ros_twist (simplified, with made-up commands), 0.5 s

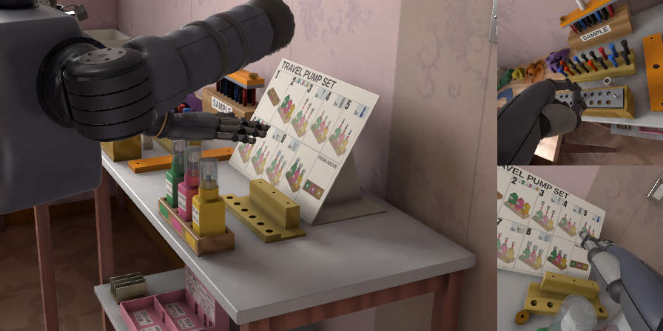R 449 3 949, 51 -4 -86, 71 -54 45, 28, tips 55 104 74, 26 140 101, 4 153 102, -17 144 98, -40 123 85. L 440 471 1023, -1 0 -100, -97 -25 1, 0, tips 33 -78 95, 29 -110 121, 5 -41 64, -10 -38 59, -22 -37 55. Base. Camera -430 -1013 1413, 65 68 -34, 73 -68 1

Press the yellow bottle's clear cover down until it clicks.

right_twist: {linear: {x: -0.032, y: -0.158, z: -0.002}, angular: {x: 0.01, y: 0.00, z: -0.46}}
right_gripper: {position: 0.029}
right_thumb: {thumb_x: 0.000, thumb_y: 0.000, thumb_z: 0.000}
right_index: {index_x: -0.001, index_y: 0.000, index_z: 0.002}
right_middle: {middle_x: 0.000, middle_y: 0.000, middle_z: 0.000}
right_ring: {ring_x: 0.000, ring_y: 0.000, ring_z: 0.000}
right_little: {little_x: 0.000, little_y: 0.000, little_z: 0.000}
left_twist: {linear: {x: 0.000, y: 0.000, z: 0.000}, angular: {x: 0.00, y: 0.00, z: 0.00}}
left_gripper: {position: 0.000}
left_thumb: {thumb_x: 0.000, thumb_y: 0.000, thumb_z: 0.000}
left_index: {index_x: 0.000, index_y: 0.000, index_z: 0.000}
left_middle: {middle_x: 0.000, middle_y: 0.000, middle_z: 0.000}
left_ring: {ring_x: 0.000, ring_y: 0.000, ring_z: 0.000}
left_little: {little_x: 0.000, little_y: 0.000, little_z: 0.000}
cmd_vel: {linear: {x: 0.000, y: 0.000}, angular: {z: 0.000}}
